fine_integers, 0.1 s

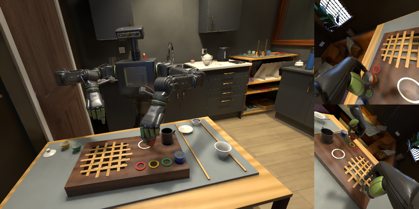R 536 -65 194, -1 0 -100, 87 50 -1, 7, tips 15 31 124, 16 63 126, 7 43 74, -10 40 66, -22 39 59. L 647 186 168, 0 0 -100, -90 43 0, 25, tips 15 -18 125, 15 -71 125, 6 -45 63, -10 -42 56, -22 -42 51. Base. Camera 1158 303 536, -91 -14 -39, -12 99 -7
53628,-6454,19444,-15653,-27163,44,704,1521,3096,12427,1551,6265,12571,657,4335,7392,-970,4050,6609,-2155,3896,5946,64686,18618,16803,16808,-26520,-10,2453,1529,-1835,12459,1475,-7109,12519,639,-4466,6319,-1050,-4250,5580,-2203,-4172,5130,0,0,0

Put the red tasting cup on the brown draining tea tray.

53626,-6477,19431,-15650,-27158,42,698,1515,3091,12425,1481,6297,12593,652,4398,7301,-972,4056,6616,-2137,3891,5950,67924,15894,14351,18302,-25550,-18,954,1554,-2795,12268,1601,-6161,12351,641,-4471,6314,-1071,-4277,5542,-2145,-4119,5172,3,-5,-1
